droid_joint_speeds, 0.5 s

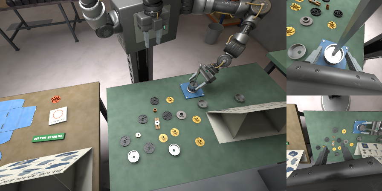R joints 161 15 -123 118 -45 56 -164, 369 -115 430, 0 0 -100, 0 100 0, 41. L joints 91 50 -121 117 -25 14 -124, 417 160 69, -10 -70 -71, -99 14 0, 76. Torso joints 676. Base. Camera 845 -352 790, -55 20 -81, 41 91 -5

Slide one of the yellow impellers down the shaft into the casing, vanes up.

[-0.16, 0.00, 0.05, -0.11, -0.11, 0.06, 0.15, 0.69, 0.11, 0.13, 0.01, 0.07, -0.06, 0.03, 0.07, 0.31, -0.002, 0.000, 0.000, 0.000]
